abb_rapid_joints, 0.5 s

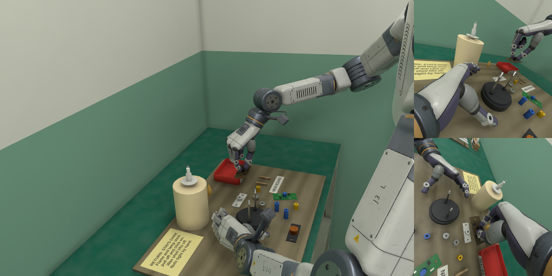R joints 31 43 -53 97 59 -48 -14, 513 -154 136, 0 1 -100, 61 79 1, 1, tips 15 34 124, 16 57 125, 6 44 64, -10 41 57, -21 41 52. L joints 16 27 -62 72 2 17 87, 456 -2 49, -1 -87 -50, -97 13 -20, 96, tips 15 24 116, 21 -118 116, 5 -119 118, -12 -119 114, -28 -115 94. Torso joints 868. Base. Camera 181 748 696, 40 -81 -43, -91 -42 -6
T_ROB_R: MoveAbsJ [30.7,43.2,-53.2,96.8,58.5,-48.2,-14.3], vmax, fine, tool0;
T_ROB_R: g_MoveTo 1.3;
T_ROB_R: Set_thumb [15.1,34.1,123.7];
T_ROB_R: Set_index [16.0,56.9,125.2];
T_ROB_R: Set_middle [6.2,43.9,64.4];
T_ROB_R: Set_ring [-9.7,41.3,57.1];
T_ROB_R: Set_little [-21.5,40.6,51.6];
T_ROB_L: MoveAbsJ [15.9,27.4,-62.2,71.9,2.4,16.6,87.3], vmax, fine, tool0;
T_ROB_L: g_MoveTo 96.0;
T_ROB_L: Set_thumb [14.7,23.7,116.0];
T_ROB_L: Set_index [20.7,-118.1,116.4];
T_ROB_L: Set_middle [4.5,-119.0,117.9];
T_ROB_L: Set_ring [-12.4,-118.9,114.5];
T_ROB_L: Set_little [-28.4,-115.4,93.9];
Set_torso [868.1];
Set_base [0.0,0.0,0.0];

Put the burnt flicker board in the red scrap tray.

T_ROB_R: MoveAbsJ [35.0,43.2,-50.1,75.7,79.2,-47.0,-41.7], vmax, fine, tool0;
T_ROB_R: g_MoveTo 0.0;
T_ROB_R: Set_thumb [16.1,44.5,120.5];
T_ROB_R: Set_index [17.5,47.0,121.8];
T_ROB_R: Set_middle [6.2,44.4,63.2];
T_ROB_R: Set_ring [-10.7,42.3,55.9];
T_ROB_R: Set_little [-21.4,40.9,51.0];
T_ROB_L: MoveAbsJ [15.9,27.5,-62.2,71.9,2.4,16.6,87.3], vmax, fine, tool0;
T_ROB_L: Set_thumb [14.7,23.9,115.9];
T_ROB_L: Set_index [20.6,-118.2,116.3];
T_ROB_L: Set_ring [-12.2,-119.0,113.7];
T_ROB_L: Set_little [-28.3,-115.5,93.9];
